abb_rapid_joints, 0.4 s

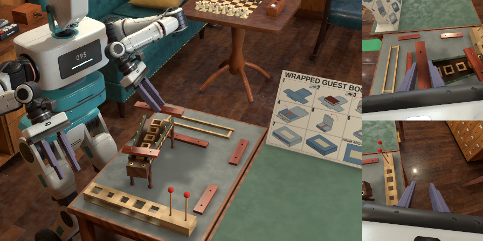R joints 84 74 -60 113 -108 85 40, 533 -391 253, 61 -6 -79, -9 -100 0, 42. L joints 109 21 -93 122 -107 103 117, 453 91 209, 59 22 -78, 35 -94 0, 33. Torso joints 294. Base. Camera 1513 -1022 1196, -54 63 -57, 76 64 -1
T_ROB_R: MoveAbsJ [84.1,74.5,-60.2,112.5,-107.5,84.6,40.4], vmax, fine, tool0;
T_ROB_R: g_MoveTo 41.6;
T_ROB_L: MoveAbsJ [109.4,20.9,-93.2,121.5,-106.6,103.0,117.4], vmax, fine, tool0;
T_ROB_L: g_MoveTo 32.8;
Set_torso [294.1];
Set_base [0.0,0.0,0.0];

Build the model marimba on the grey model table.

T_ROB_L: MoveAbsJ [112.8,15.9,-101.5,121.5,-103.6,99.4,129.0], vmax, fine, tool0;
T_ROB_L: g_MoveTo 24.6;
